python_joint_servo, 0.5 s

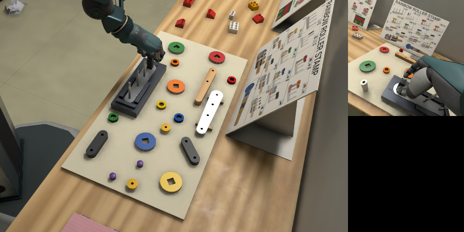R joints 12 77 120 -58 32, 468 -53 84, 21 28 -94, 80 -60 0, 18, tips 15 24 124, 15 70 125, 7 43 69. Torso joints 858. Base. Camera 289 -805 763, 22 59 -78, 97 -24 10
arm.servo_j([0.204, 1.337, 2.100, -1.019, 0.563])
arm.gripper.move(0.018)
arm.move_thumb(0.015, 0.024, 0.124)
arm.move_index(0.015, 0.070, 0.125)
arm.move_middle(0.007, 0.043, 0.069)
torso.move(0.858)
base.move(0.000, 0.000, 0.000)

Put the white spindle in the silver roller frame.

arm.servo_j([0.191, 1.281, 2.142, -1.003, 0.532])
arm.move_middle(0.007, 0.043, 0.073)
